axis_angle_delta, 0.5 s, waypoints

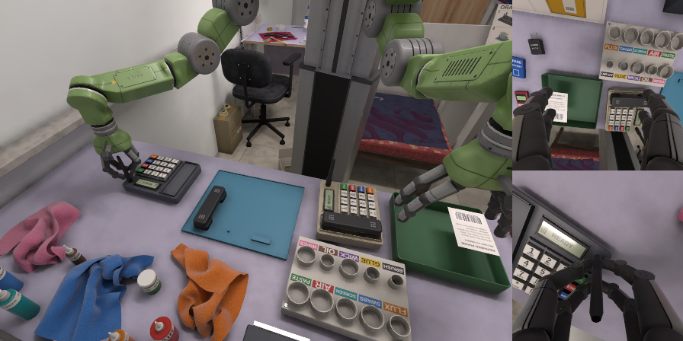R 602 -341 58, 0 0 -100, 82 -58 0, 10, tips 19 -13 146, 18 13 146, -18 4 146, -18 -6 146. L 393 429 217, 0 0 -100, 42 -91 0, 126, tips 18 74 147, 18 -74 147, -18 -74 147, -18 74 147. Base. Camera 804 339 579, -57 -47 -68, -61 79 -3

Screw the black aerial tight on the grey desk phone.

right position: 0.5 -0.2 0.2; rotation: 0.00 -0.02 1.00 16.8; gripper: 1.4; thumb: 0.0 -0.3 -0.1; index: 0.0 0.1 0.0; middle: 0.0 0.1 0.0; ring: 0.0 -0.1 0.0
left position: 0.0 0.0 0.0; rotation: -0.91 -0.41 -0.04 0.1
base: 0.0 0.0 0.0
